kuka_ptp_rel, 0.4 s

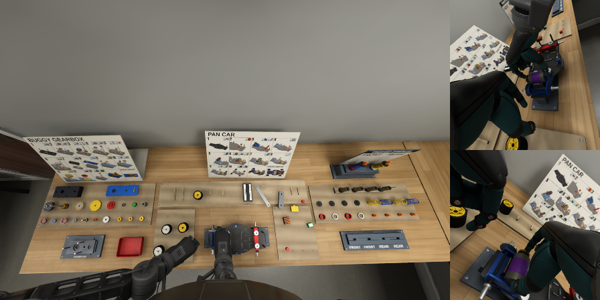R joints -38 14 -59 111 -62 -64 72, 109 22 77, 1 0 -100, 100 3 1, 40, tips 15 8 125, 15 82 125, 7 45 63, -10 42 56. L joints -18 69 -73 135 -33 -36 51, 80 144 111, 0 1 -100, -58 81 1, 17, tips 15 -24 124, 15 -70 125, 6 -43 74, -10 -40 66. Torso joints 657. Base. Head 0 69. Camera 216 0 887, 36 0 -93, 0 -100 0

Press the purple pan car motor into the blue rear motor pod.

R: PTP_REL {A1 0.36, A2 -0.17, A3 0.21, A4 -1.37, A5 -0.10, A6 0.67, A7 0.93}
R: GRIP(25.1)
